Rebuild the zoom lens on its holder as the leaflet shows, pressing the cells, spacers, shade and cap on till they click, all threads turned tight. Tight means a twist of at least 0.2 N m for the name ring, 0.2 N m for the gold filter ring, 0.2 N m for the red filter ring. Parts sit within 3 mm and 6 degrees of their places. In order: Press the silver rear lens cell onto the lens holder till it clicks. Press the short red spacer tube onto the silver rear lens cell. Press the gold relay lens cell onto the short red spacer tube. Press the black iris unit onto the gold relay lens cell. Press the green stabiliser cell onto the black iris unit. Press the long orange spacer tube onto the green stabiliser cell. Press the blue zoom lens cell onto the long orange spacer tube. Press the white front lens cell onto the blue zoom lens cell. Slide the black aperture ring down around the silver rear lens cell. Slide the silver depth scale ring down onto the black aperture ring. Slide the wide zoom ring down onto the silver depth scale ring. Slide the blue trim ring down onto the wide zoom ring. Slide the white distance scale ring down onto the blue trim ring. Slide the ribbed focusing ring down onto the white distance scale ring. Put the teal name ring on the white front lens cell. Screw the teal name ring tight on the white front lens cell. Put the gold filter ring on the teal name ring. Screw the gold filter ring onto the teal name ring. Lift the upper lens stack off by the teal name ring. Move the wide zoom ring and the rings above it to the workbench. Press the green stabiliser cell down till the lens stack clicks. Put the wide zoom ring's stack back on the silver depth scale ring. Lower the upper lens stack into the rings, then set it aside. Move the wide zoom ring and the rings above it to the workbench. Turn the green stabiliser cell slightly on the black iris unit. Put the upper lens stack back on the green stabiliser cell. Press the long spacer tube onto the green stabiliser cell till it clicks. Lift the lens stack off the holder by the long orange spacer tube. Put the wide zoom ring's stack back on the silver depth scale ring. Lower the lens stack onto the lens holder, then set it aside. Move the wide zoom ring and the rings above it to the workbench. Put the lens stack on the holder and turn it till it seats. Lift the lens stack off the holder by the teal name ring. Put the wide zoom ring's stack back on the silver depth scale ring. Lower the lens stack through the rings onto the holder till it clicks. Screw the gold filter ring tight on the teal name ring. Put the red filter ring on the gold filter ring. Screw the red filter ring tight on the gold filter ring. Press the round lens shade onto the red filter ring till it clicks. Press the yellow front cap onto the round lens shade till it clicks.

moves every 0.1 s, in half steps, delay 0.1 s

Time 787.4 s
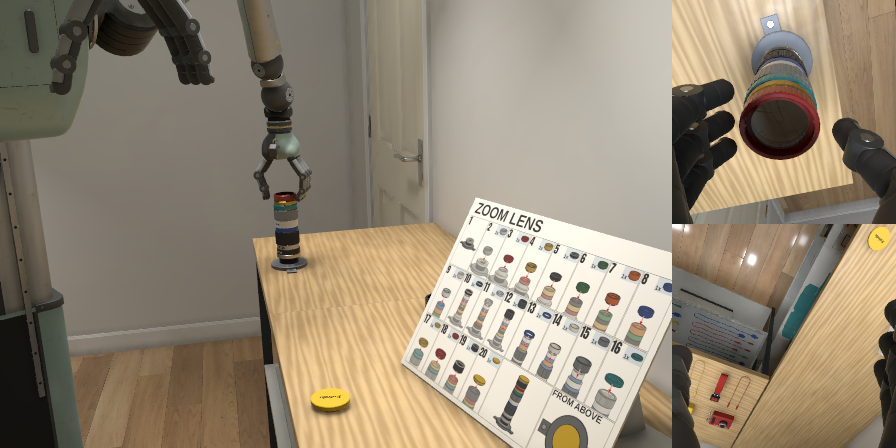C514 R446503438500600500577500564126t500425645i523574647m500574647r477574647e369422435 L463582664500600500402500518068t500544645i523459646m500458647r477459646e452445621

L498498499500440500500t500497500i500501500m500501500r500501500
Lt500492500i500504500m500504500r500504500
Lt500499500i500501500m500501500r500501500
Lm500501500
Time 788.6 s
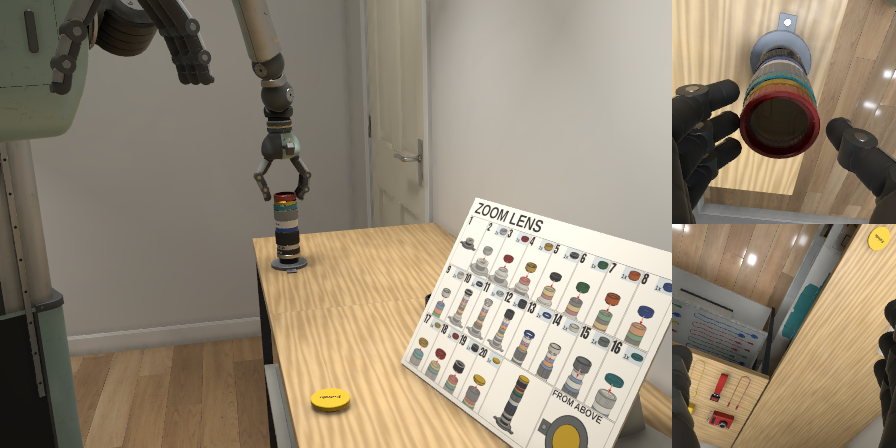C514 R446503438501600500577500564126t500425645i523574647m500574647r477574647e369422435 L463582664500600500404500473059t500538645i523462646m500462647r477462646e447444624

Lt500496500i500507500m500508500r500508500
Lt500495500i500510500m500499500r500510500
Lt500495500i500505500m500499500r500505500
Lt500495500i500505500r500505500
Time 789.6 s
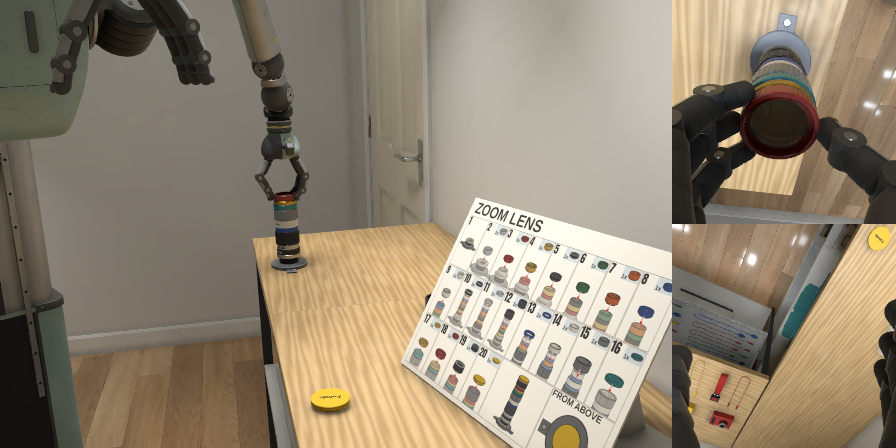C514 R446503438501600500577500564126t500425645i523574647m500574647r477574647e369422435 L463582663500600500404500473048t500530644i523472646m500464646r477474646e447444624

Lr500506499
hold
L496500501
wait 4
L498502500500526500500
L498502500500552500500
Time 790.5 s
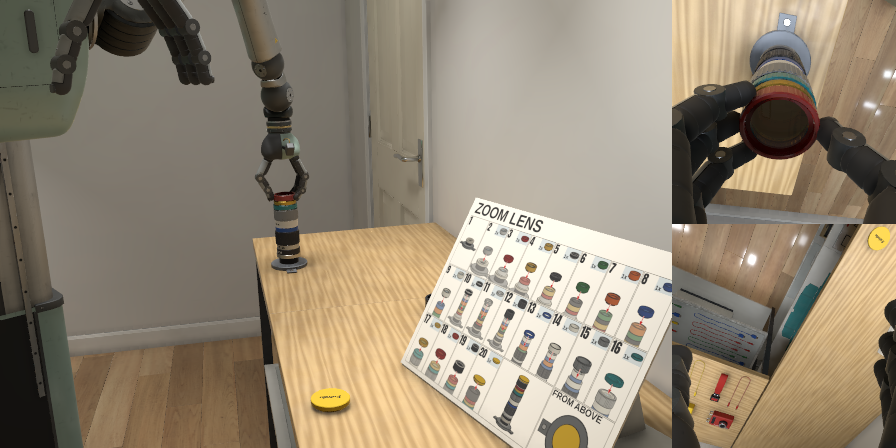C514 R446503438501600500577500564126t500425645i523574647m500574647r477574647e369422435 L463582663500600500403500475048t500530644i523473646m500465647r477475646e447444624

L498502500500560500500
L498502500500562500500
L498502500500562498500
L498502500500558498500
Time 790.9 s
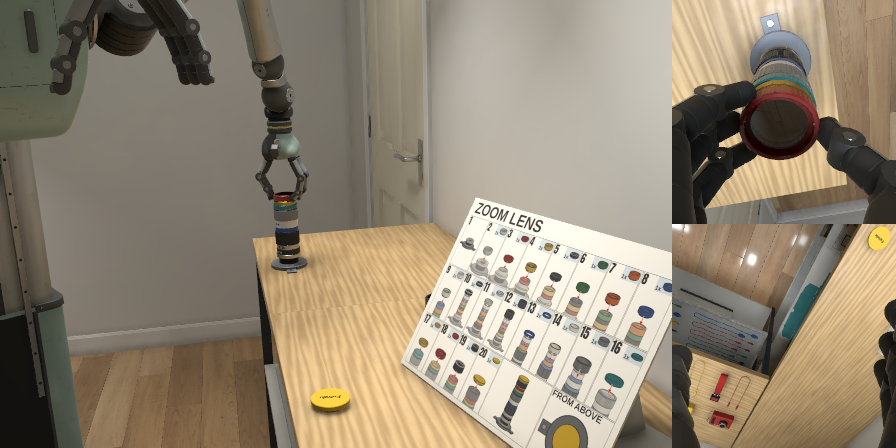C514 R446503438501600500577500564126t500425645i523574647m500574647r477574647e369422435 L463582664500600500402500520048t500530644i523473646m500465647r477475646e451445622

L498502500500538500500
hold
hold
L500502500500528500500
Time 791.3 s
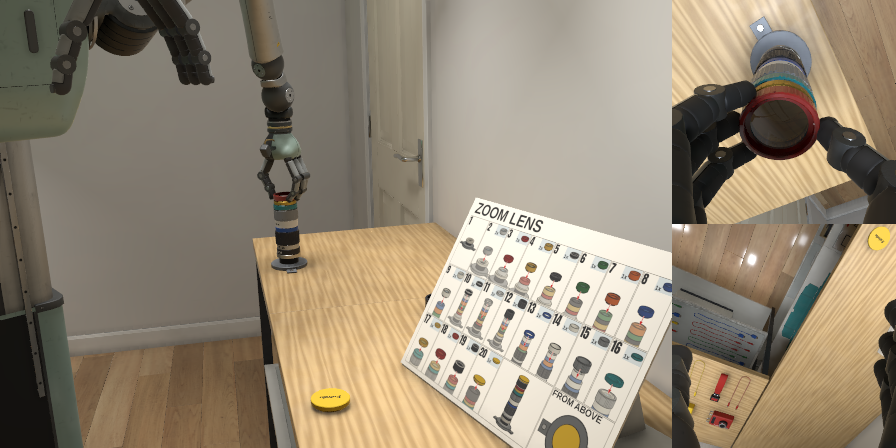C514 R446503438501600500577500564126t500425645i523574647m500574647r477574647e369422435 L463582664500600500409500541048t500530644i523473646m500465647r477475646e454446620

L500500500500556500500
L500500500498566499500
L500502502498566499500e528516487
L500500500500566500500
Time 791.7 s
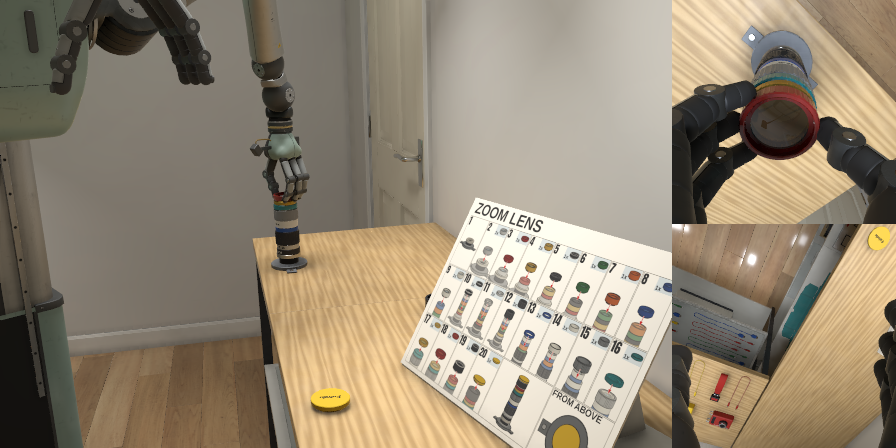C514 R446503438501600500577500564126t500425645i523574647m500574647r477574647e369422435 L463583664500600500431500573048t500530644i523473646m500465647r477475646e457447619

L500500500500566500500
L500502500500566498500
L500500500500562498500
L498500500500538500500
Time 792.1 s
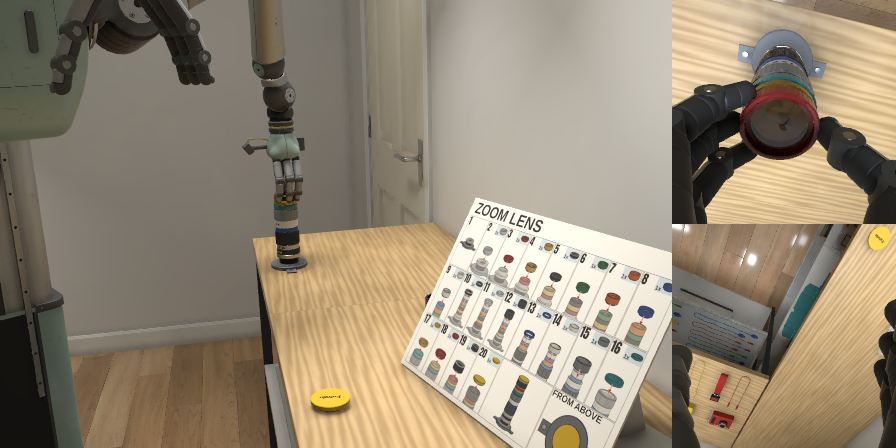C514 R446503438501600500577500564126t500425645i523574647m500574647r477574647e369423435 L464583664500600500475500597048t500530644i523473646m500465647r477475646e463450616

hold
hold
L500500500500530500500
L500500498498560500500
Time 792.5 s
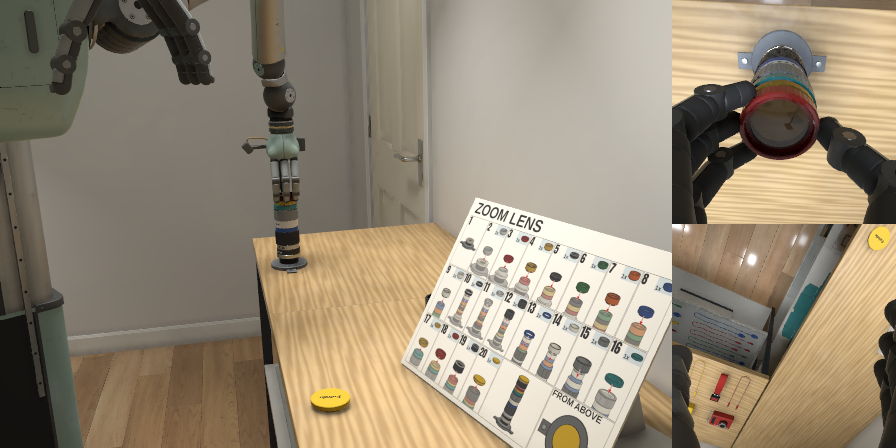C514 R446503438501600500577500564126t500425645i523574647m500574647r477574647e369422435 L464583664500600501489499599048t500530644i523473646m500465647r477475646e464450615

L500502498498570499500
L500502498500572498500
L500500498500572500500
L500500498500572500500
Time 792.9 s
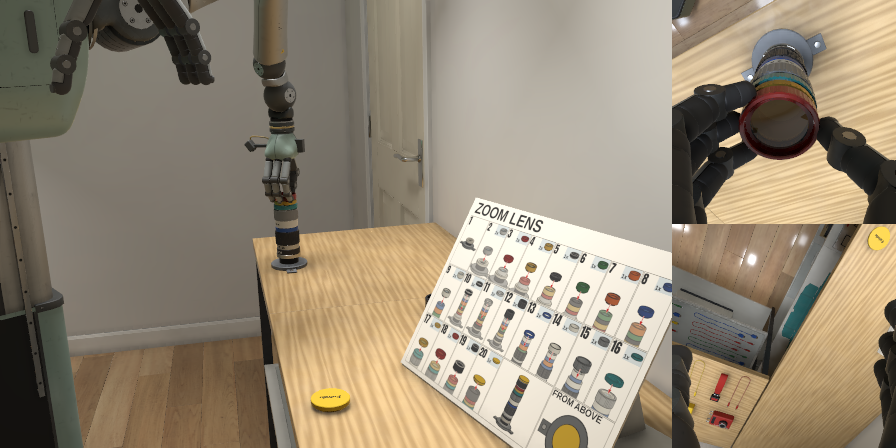C514 R446503438501600500577500564126t500425645i523574647m500574647r477574647e369422435 L464583664500600500541500591048t500530644i523473646m500465647r477475646e468453613

L500502498498572500500
L500502498498566500500
L500500498500542498500
L498500499500514498500
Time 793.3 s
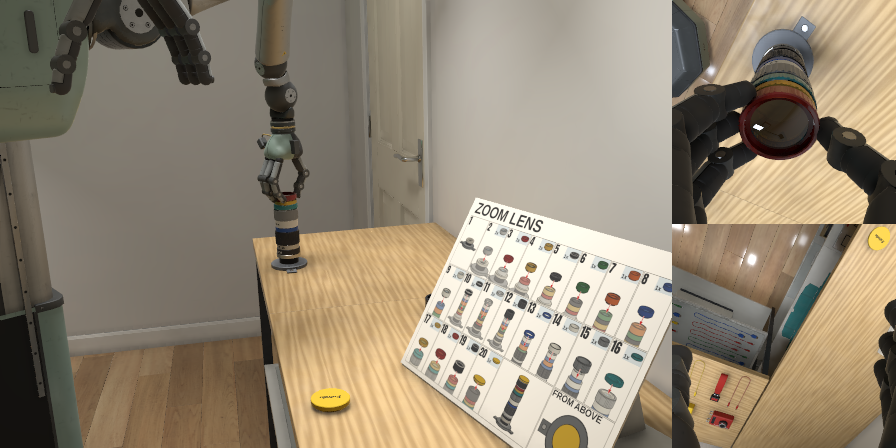C514 R446503438501600500577500564126t500425645i523574647m500574647r477574647e369422435 L465583663500600500580500560048t500530644i523473646m500465647r477475646e471455611

hold
hold
L500502498500530500500
L500502498500560500500
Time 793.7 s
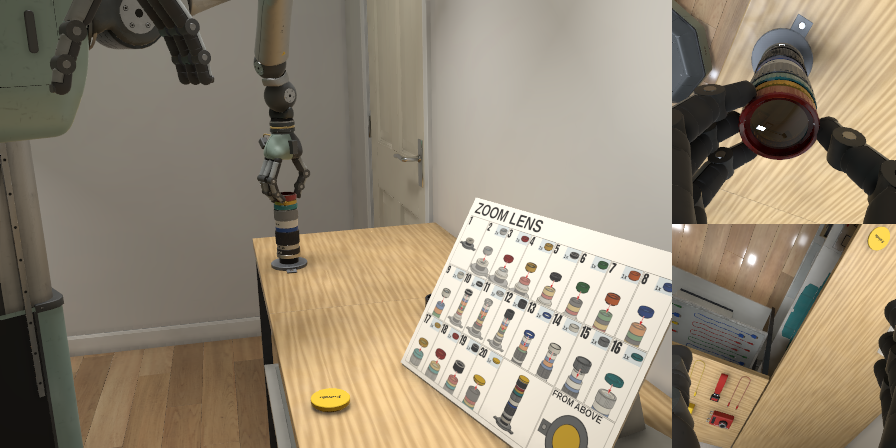C514 R446502438501600500577500564126t500425645i523574647m500574647r477574647e369422435 L465583663500600500583500555048t500530644i523473646m500465647r477475646e471456611

L498502499500570500500
L497502497498572500500
L497502497498574500500
L497502497500574500500
